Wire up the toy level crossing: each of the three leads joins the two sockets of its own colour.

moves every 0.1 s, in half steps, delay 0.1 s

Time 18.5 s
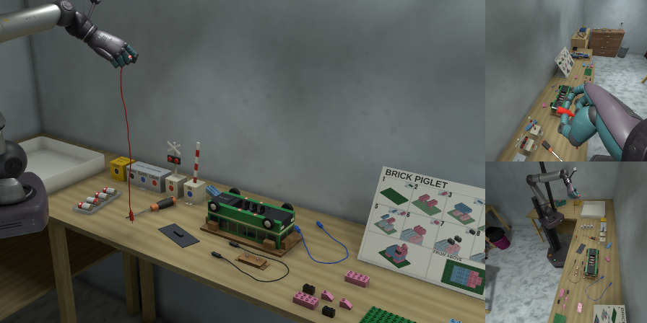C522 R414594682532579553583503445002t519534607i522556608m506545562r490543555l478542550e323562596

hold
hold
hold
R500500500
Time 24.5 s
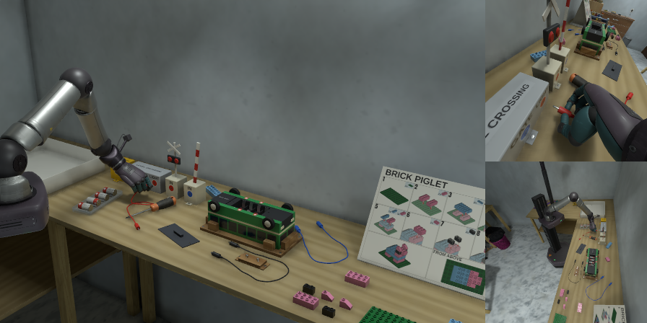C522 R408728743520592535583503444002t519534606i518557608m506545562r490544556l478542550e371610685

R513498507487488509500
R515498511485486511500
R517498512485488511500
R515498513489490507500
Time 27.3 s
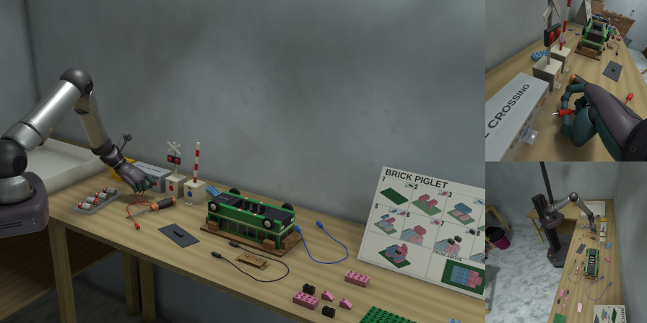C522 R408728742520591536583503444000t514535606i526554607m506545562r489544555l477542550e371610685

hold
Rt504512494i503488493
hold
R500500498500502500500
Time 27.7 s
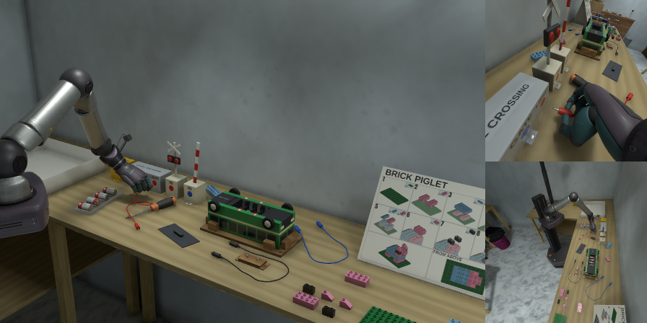C522 R408728742520591536583503444002t517534607i518556609m506545562r489544555l478542550e371610685

R502500500498504502500
R506500505493506505500
R511502509489510507500
R517502512487512509500
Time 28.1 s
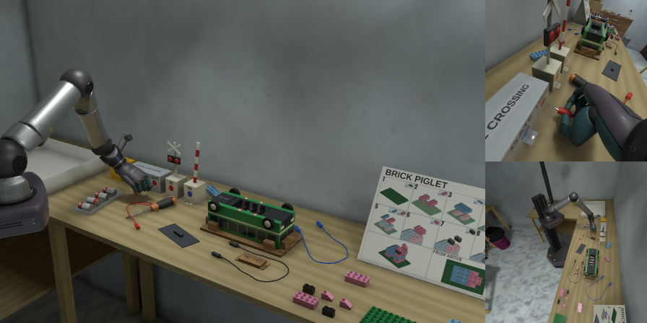C522 R409728743519593532581503442002t517534607i518556609m506545562r489544555l478542550e372612685

R517502514485514509500
R517500516487510509500
R513500513
R511498513
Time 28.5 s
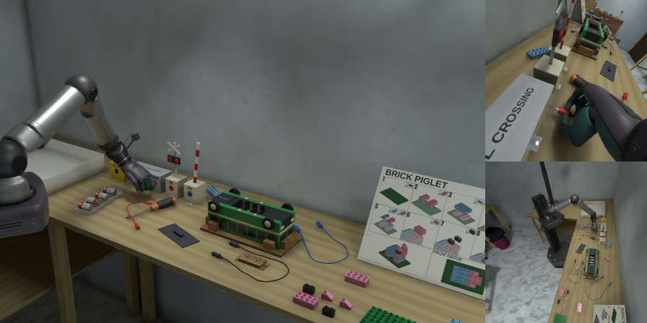C522 R411729745517596525577503437002t517534607i519556609m506545562r489544555l478542550e375617686

R509498511
R507498511500502500500
R507498509
R505498509t503513493i503487491
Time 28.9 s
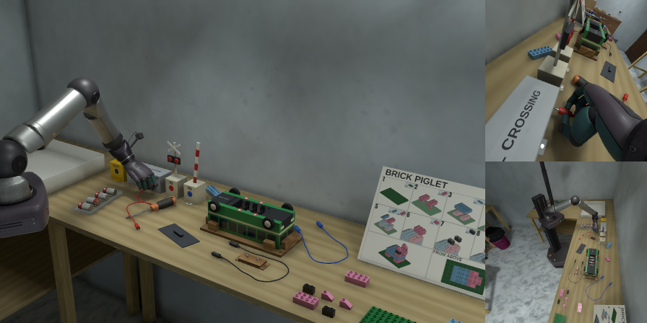C522 R412729747516596523577503436002t516534606i518557609m506545562r489544555l478542550e375618687

Rt503516492i503485490
Rt504518490i504483488
Rt504520489i504481487
Rt505522487i505479485
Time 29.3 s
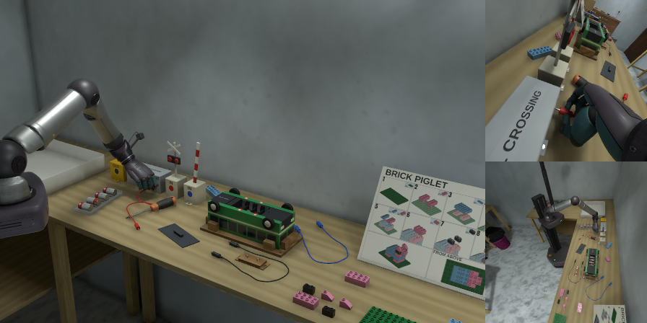C522 R412729747516596523577503436001t516535606i518557608m506545562r489544555l478542550e375619687

Rt505524485i505478483
hold
R502496502
R498496496t506523485
R493494487502498498500
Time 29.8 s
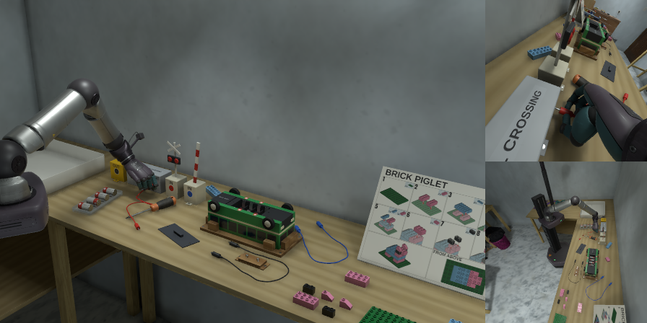C522 R412729747516596524577503436001t515535606i519557608m506545562r489544555l478542550e375619687

R486494481504496496500
R480494474509492493500
R476494474515486491500t503520488i504480486
R478494476517486490500t502516491i503484489m500501499r500500499l500500499
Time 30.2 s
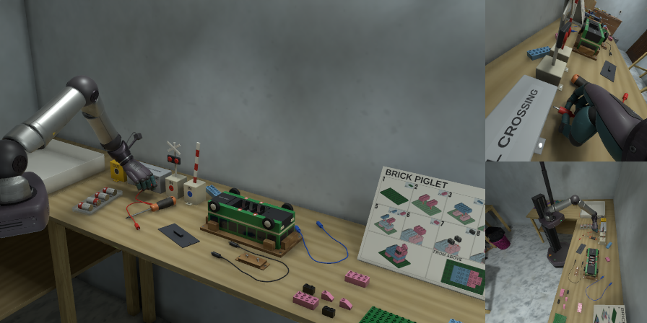C522 R411729745518595527578503438001t517535606i519557608m506545562r489544555l478542550e373614686

R482494480515488491500t501511495i502488493
R485496487511492495500t502511495
Rl501500501
hold
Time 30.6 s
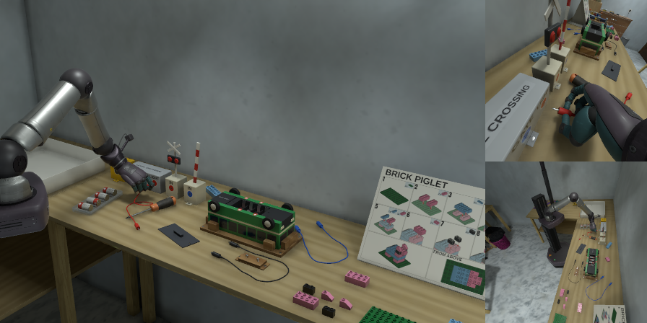C522 R408728742520591535582504443002t517534607i522556609m506546562r489543555l478542550e370610685

R498498496
hold
Rt503512493m500499501r500500501
hold
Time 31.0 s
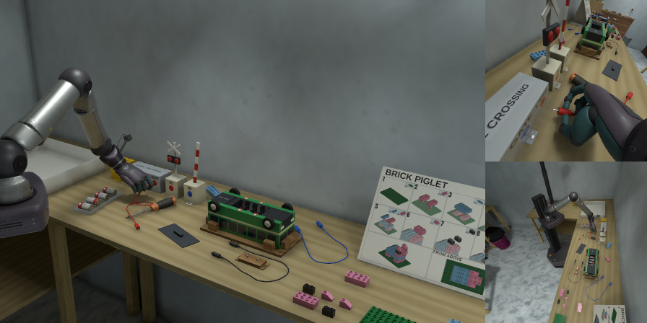C522 R408728742520591536583504444001t517534607i523556609m506545562r489543556l478542550e370610685

R498500496e485502507
R500500498502500496500e448498519
R500502498507502495500e394500534
R502500502513504489500e341510545
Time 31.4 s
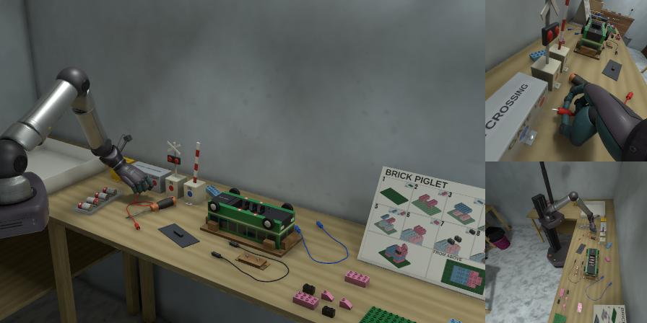C522 R408729742521590537582503443001t517534607i523556609m506545562r489543556l478542551e364609688

R506498505519506486500e309532546
R509494509528506483500t504514492i499486491e291562541
R513490511530506481500t504517490i499484489e307580528
R513488513530506481500t504519488i501482487e342588517
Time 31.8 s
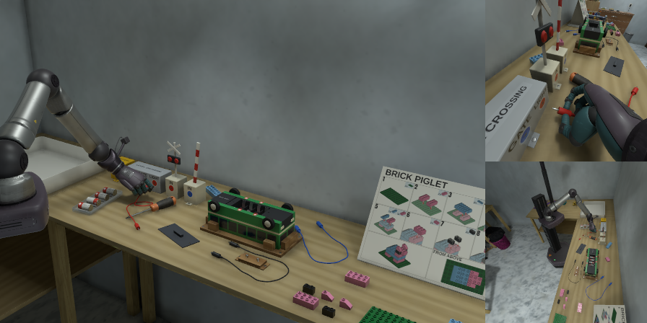C522 R409729743529584546581504441001t518534607i520556608m506545562r489543556l478542551e334616695

R513486515524504484500e389576508
R513490515517504490500t503515492i502486491m500501499r500500499e433558504
R511494515t503512494i502489493
R511496513
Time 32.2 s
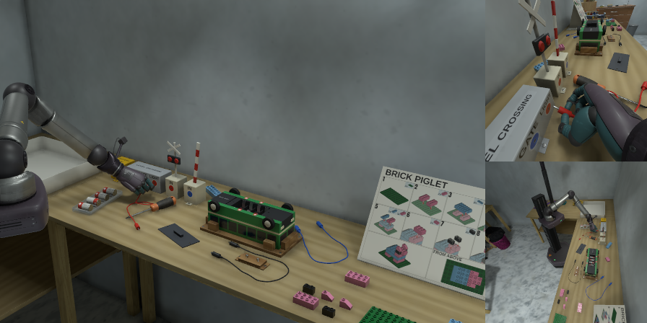C522 R411728747535577554580505440002t519534606i520557609m506546562r490543555l478542551e320626696

R509498511502500498500t502512494i501488493m500500501e498518504
R507498509e500516504
R503498506e496512502
R502498504i496488492e498510502
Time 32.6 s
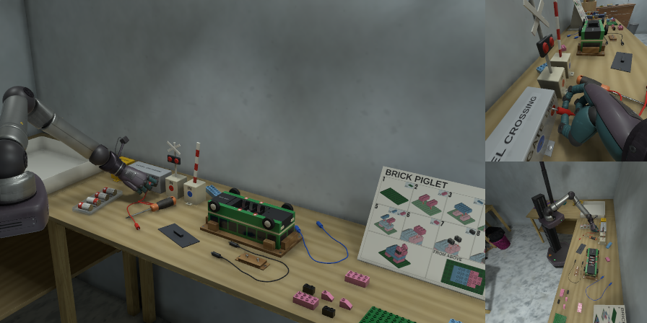C522 R413728748536576554580505440002t518534607i525556608m506546563r490543555l478542551e319628696

hold
hold
hold
hold
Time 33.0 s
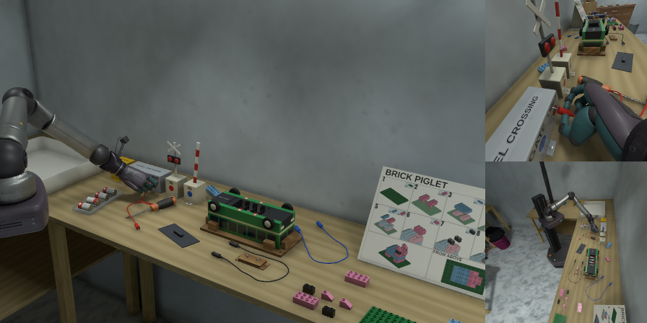C522 R413727748536576554580505440002t518534607i522556608m506546563r490543555l478542551e319629696

R504500498
R508500501
R510498505e502510502
R509496509t504515492i500486491e502510502
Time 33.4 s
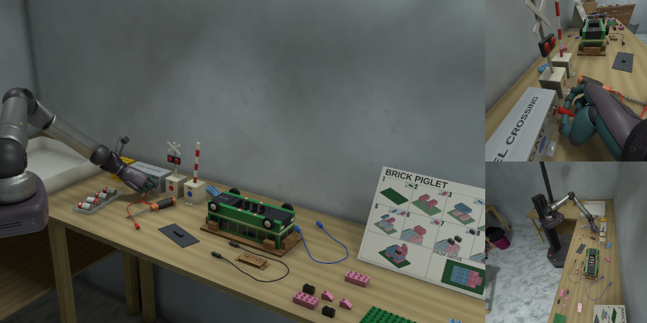C522 R413728749536576554580505440002t517534606i522556608m506546563r490543555l478542551e319630696

R509496515t505517491i500484489m500499500e502512502
R506496517t505519489i502482487e504510502
R508496517t505521488i504480486e506510503
R507496515t504523486i505479484e506508503
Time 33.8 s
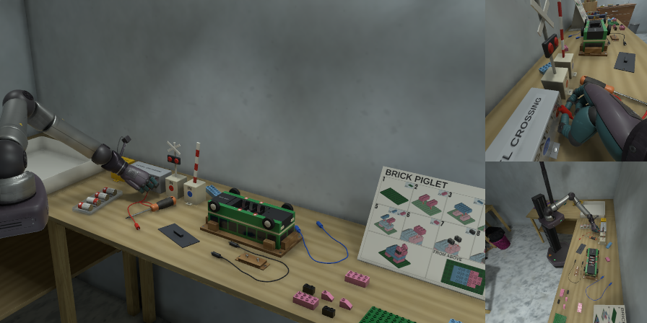C522 R415727751536576554580505440001t520534606i518557608m506545563r490543555l478542551e319631697

Rt502524485i505478484e504508502
Rt502524485
hold
hold
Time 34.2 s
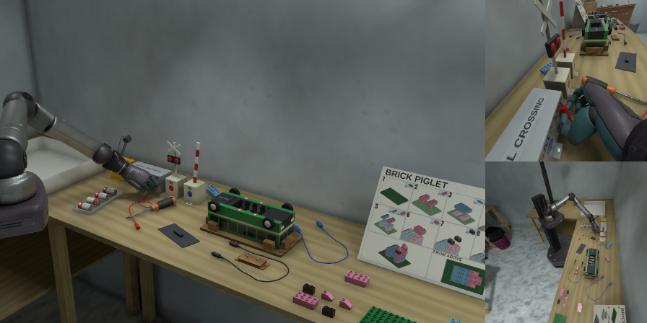C522 R415727751536576554580505440001t520535606i518557608m506545563r490543555l478542551e319633697

hold
R500498500496498502500
R495498493492496503500e504492500
R488500481485496507500
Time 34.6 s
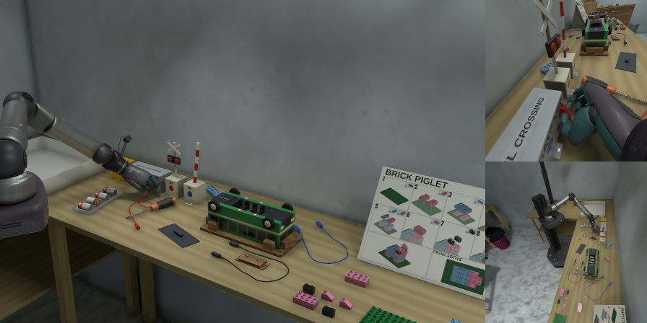C522 R415727751536576554580504440001t520535606i518557608m506545563r490543555l478542551e319632697

R481502468479494510500
R474504459475494514500
R470504453473492514500t501522486i505479484
R470504453473492514500t500518490i504482488m500501499
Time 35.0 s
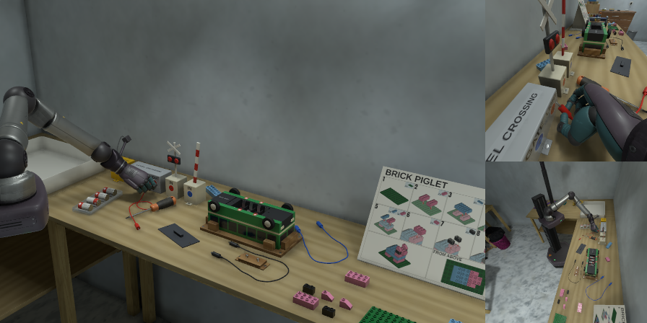C522 R411729746529584545582502443001t520535606i518557608m506545563r490543555l478542551e320626696

R476506458475492512500t499513493i503486491m500501498r500501499l500500499
R485512472481494508500t499511495i503488493m500500499
R495516487487496505500t499511494
R502518502m500500501r500499500l500500501
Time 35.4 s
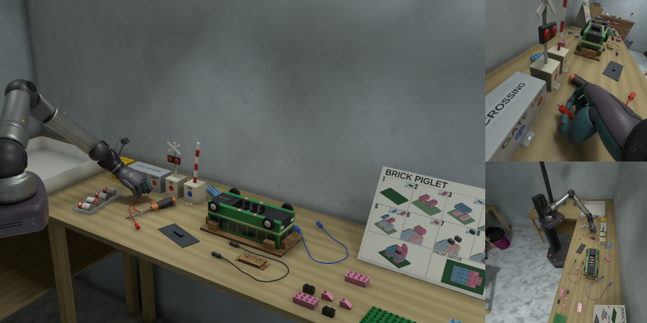C522 R408730740524590536584500446002t519534607i518557609m506545561r490544555l478542550e323622695

R505518509498500502500
R507518511
R507518511
R507514511
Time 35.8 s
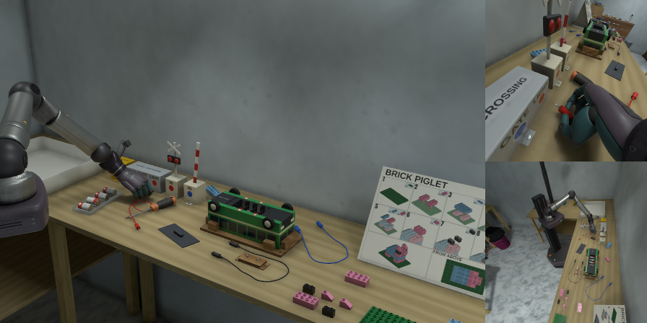C522 R409734742523591535584500446002t518534606i518557609m506546562r490543555l477542551e325625697

R507510511
R507508507
R505506507
hold
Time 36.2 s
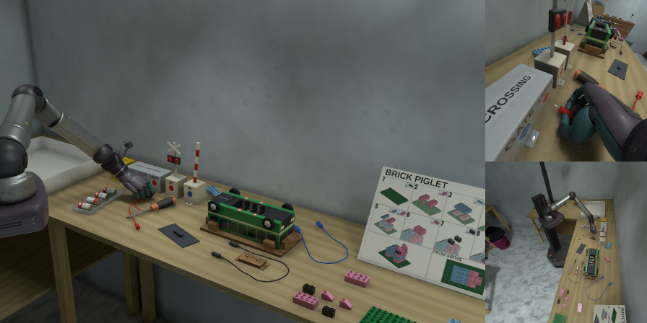C522 R410735744523591535584500445002t518534606i518557608m506546562r490543555l477542551e327627697

hold
Rt501514493i503486491r500500501l501500500
Rt502517491i504484489
Rt502519490i504482487
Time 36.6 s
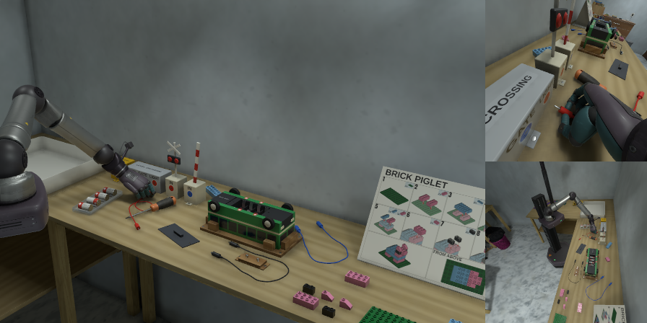C522 R410735744523591535584500445002t518534606i518556608m506546562r490543556l478542551e327627697

Rt502521488i504480486
Rt502517491i504484489
Rt501506498i501494497
Rt500499500i500501500
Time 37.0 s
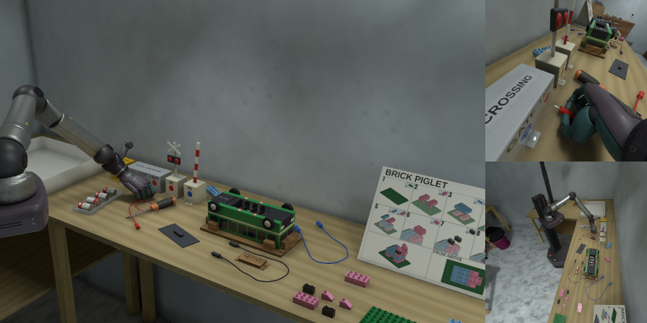C522 R410735744523591535584500445002t518534606i518557608m506546562r490543556l478542551e327627697

Rt500497500i500503500
Rt500495500i500504499
Rt500492500i499508499m500499505r500498503l500498503
Rt500495500m500499506r500497504l500499503
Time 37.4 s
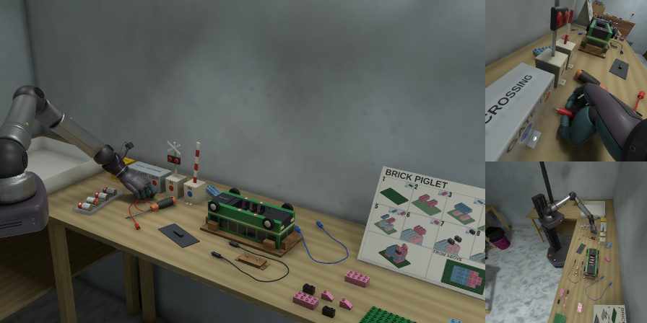C522 R410736744523591535584500445013t518527606i518564608m506545565r490542558l478541552e327627697

Rt500499500i499504500m500500506r500498506l501498506
Rt500502500m500500506l501500504
Ri500499500m500499505l500500503
Rm500499504r500500502l500500502
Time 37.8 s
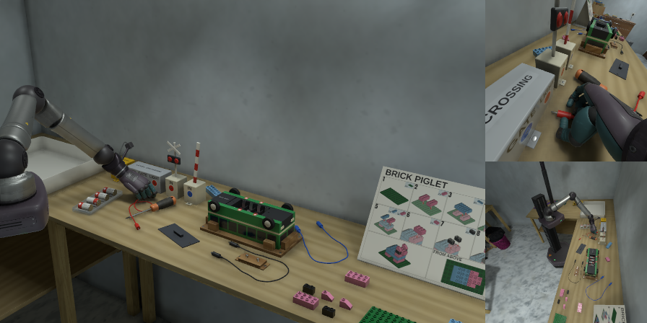C522 R410736744523591535584500445012t518528606i517566608m506544572r490540563l478540557e327627697

Rr500500502
Rr500500502
R500496498m500500501r500500502l501500501
R500494498
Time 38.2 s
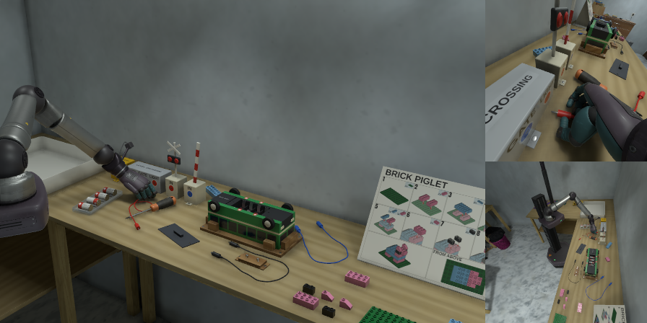C522 R410736744523591535584500445012t518528606i517566608m506543574r490540565l478540558e327627697

Rl500499501
Rl500499501
hold
hold
R496498498500496500500
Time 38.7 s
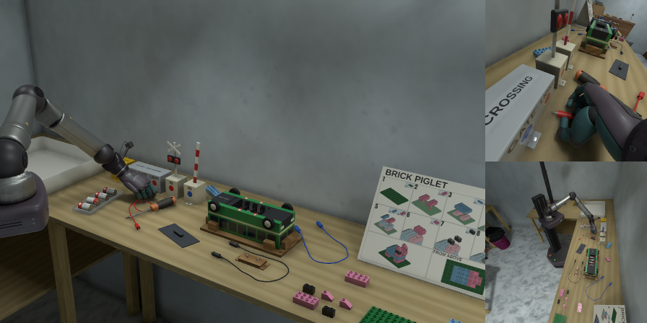C522 R410735744523591535584500445011t518528606i517566608m506543574r490540566l479539560e327627697

R496500498500492500500
R494500497502484498500
R494502495502480498500
R494502495502480498500
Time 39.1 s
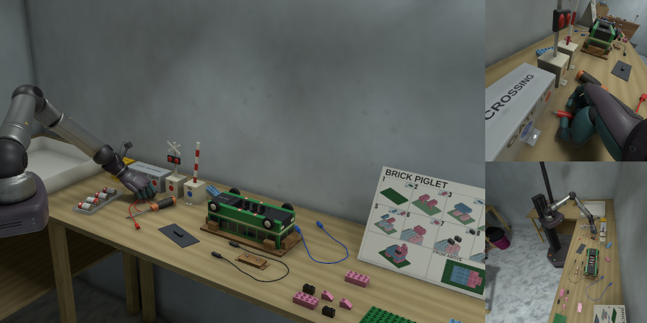C522 R410736744520590537588500453011t518528606i517566608m506543574r490540566l479539560e325627697

R496502496502484500500
R498500498500490500500
R498498498500494500500
hold
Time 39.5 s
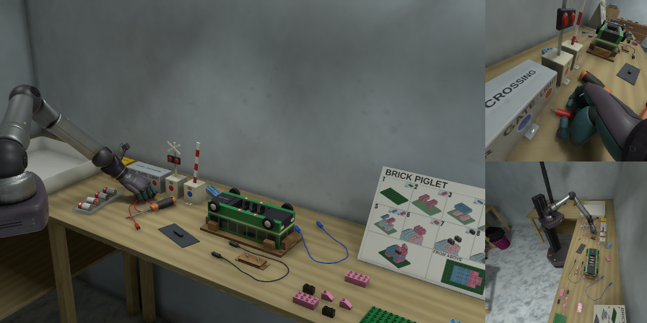C522 R409736744518590539591500458011t518528606i517566608m506543574r490540566l479539560e324627697

hold
hold
hold
hold
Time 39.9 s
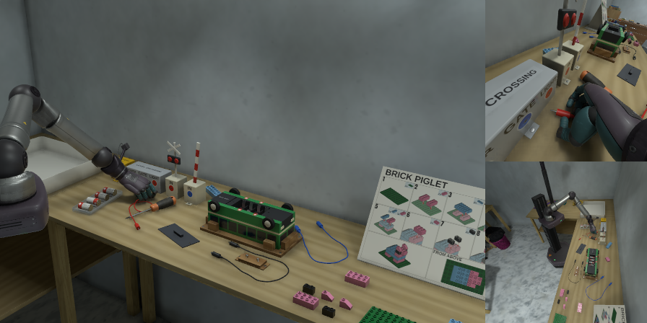C522 R409736744518590539591500458011t518528606i517566608m506543574r490540566l479539560e324627697

R500500498t500505500i501495500
R500502498
Ri501495500
Rt500502500i500495500
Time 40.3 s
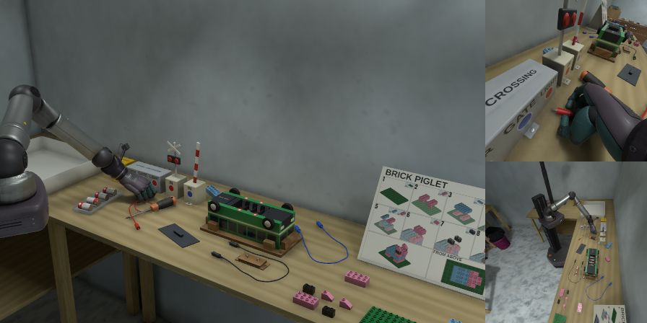C522 R409736744518590539591500458005t518533606i518561608m506543574r490540566l479539560e324627697

Ri500495500
Rt500498500i500499500
Rt501508496i502492495m500500498r500500499l500500498
Rt502517490i504484489m500500497r500500497l501500497
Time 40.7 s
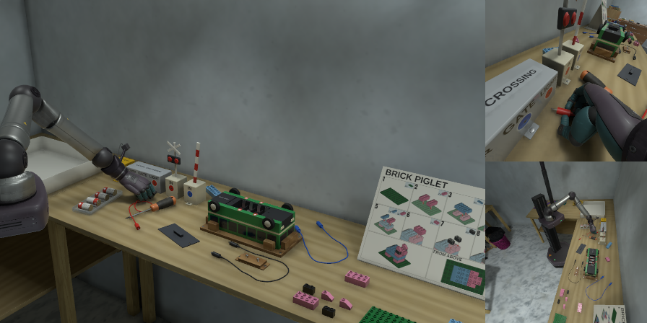C522 R409736744518590539591500458002t518533606i519557607m506543573r490540565l478539559e324627697

Rt503523486i505480485m500500497
Rm500500497r500500497l501501497
Rt502522487i505479486m500500497r500500497
Rm500500497l500500498
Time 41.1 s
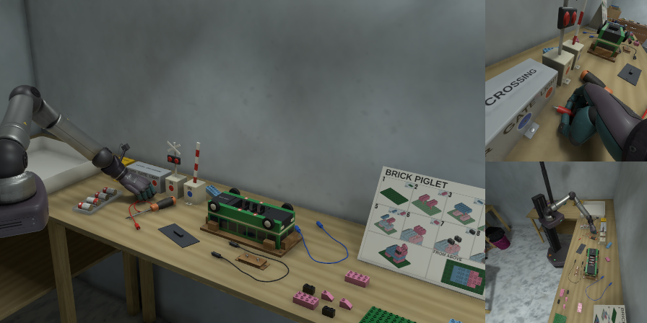C522 R409736744518590539591500458000t518535606i519557607m506544569r490540562l479540555e324627697

R498498498t502521486m500500497r500500497l500500498
hold
Ri505479484m500500497r500501497l500501498
hold
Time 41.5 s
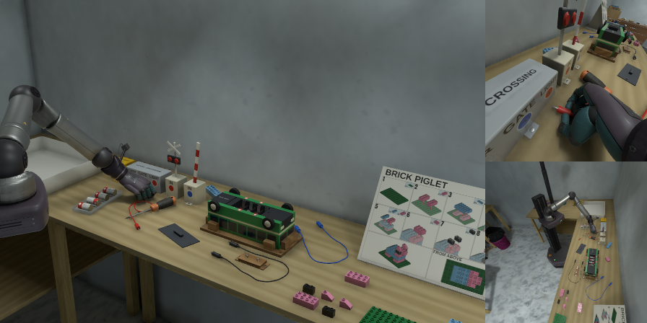C522 R409736744518590539591500458000t518535606i518557607m507544565r490541558l479540553e324627697

hold
R500494498m500501498r500501499l500501499
R500486498
R497474492500504502500
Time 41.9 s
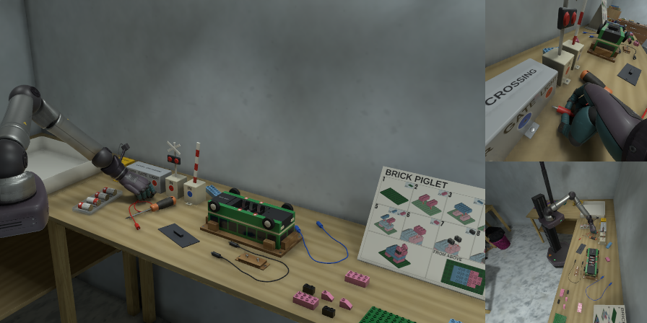C522 R409736744518590539591500458001t518535606i518557608m507545563r490541557l478541552e324627697

R492464483498512504500r499501499l500501499
R488460475497518508500
R487462471495522508500
R488472473495520508500
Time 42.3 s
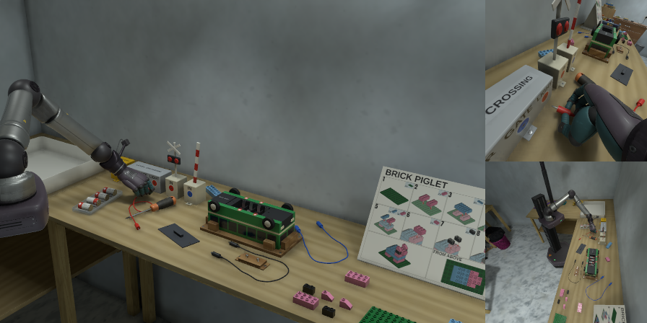C522 R408730741518591536587502451001t518535606i518557608m507545563r490542556l478542551e325620695

R490480479495516506500
R493486485
hold
R498496496500502502500
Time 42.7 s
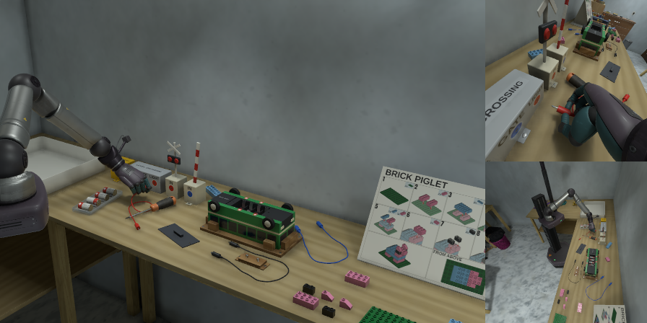C522 R407728739518593533584503445001t518535606i518557607m507545563r490542556l478542551e326617694

R498498498
hold
hold
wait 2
R503498506498500502500
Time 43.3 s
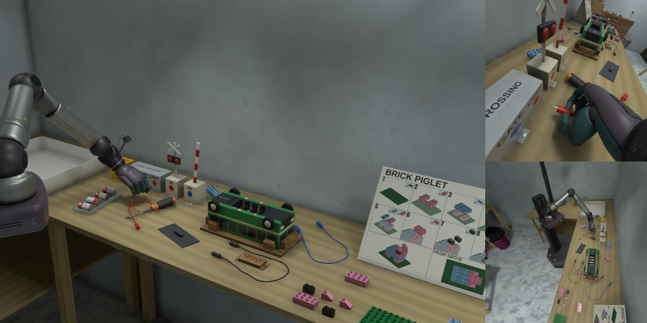C522 R407728739518593533583504445001t518535606i518557607m507545563r490542556l478542551e327616694

R511498515496500502500
R517498528494502503500
R523498534491502505500
R521498532493502505500
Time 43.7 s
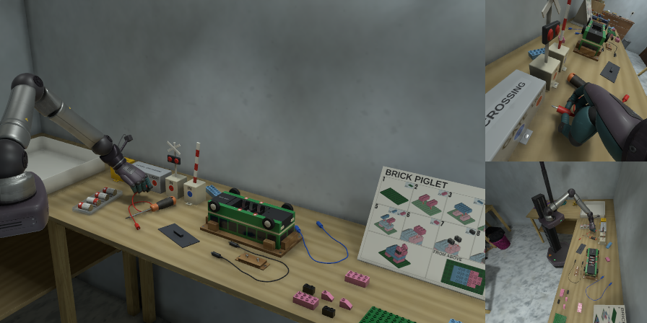C522 R408728742517594531583503445001t518535606i518557607m507545563r490542556l478542551e331618695

R518500526
R512500517498500502500
R509498513
R507498511
